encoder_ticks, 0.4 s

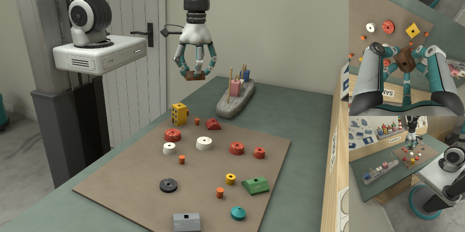R joints -1 6 128 -1 46 -50, 456 7 1041, 0 -1 -100, 61 79 -1, 57, tips 0 -38 146, 28 -9 144, 19 26 145, -23 32 147, -30 -10 144. Torso joints 730. Base. Camera 741 -794 1292, -36 82 -44, 91 41 1
2033,2116,3502,2039,2573,1476,57,0,-38,146,28,-9,144,19,26,145,-23,32,147,-30,-10,144,730,0,0,2048

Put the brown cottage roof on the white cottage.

1879,2159,3417,2047,2616,1464,42,0,-33,145,29,-9,145,20,28,145,-21,25,145,-31,-10,145,730,0,0,2048
